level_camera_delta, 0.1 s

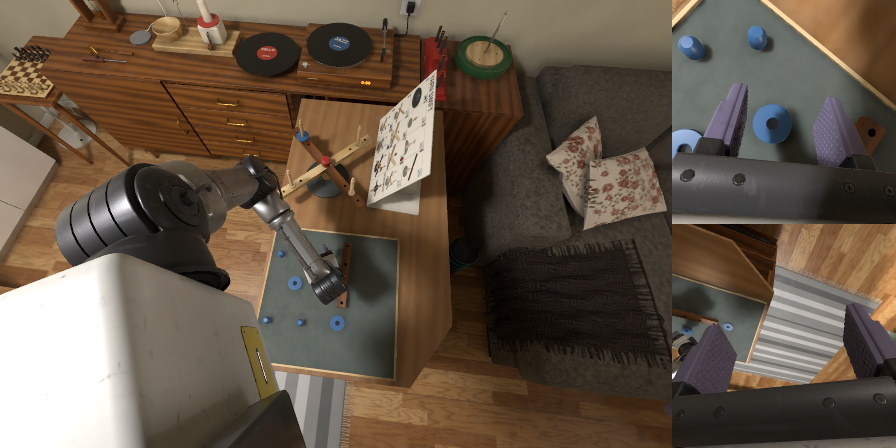R 455 394 -130, 0 100 0, 41 0 -91, 94. L -66 827 234, -28 68 68, 92 0 39, 58. Base. Head 66 68. Camera 907, 0 92 38, 100 0 0

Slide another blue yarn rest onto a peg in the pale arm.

R500500500 L498513499 B500500500 E499500
